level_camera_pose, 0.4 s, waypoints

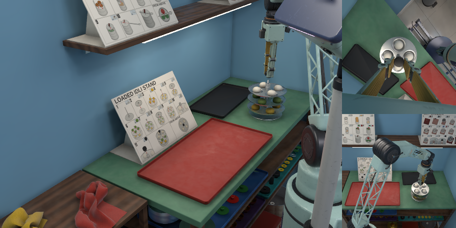R 471 657 1837, -1 100 -1, 5 -1 -100, 36. Camera 1715, -1 43 90, 100 2 0
R618664709499600499505499400036

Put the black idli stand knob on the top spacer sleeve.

R618665710500600500505500400026
